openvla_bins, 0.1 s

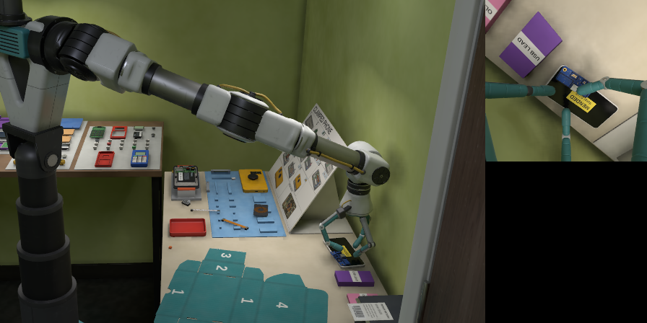R 288 261 1625, -4 92 40, -36 -38 85, 39, tips 0 -26 168, 22 13 168, -22 13 167. Base. Camera 1677, 4 -92 -39

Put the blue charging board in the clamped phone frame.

127 127 128 128 118 124 69 128 128 128 128 128 128 128 128 128 128 128 128
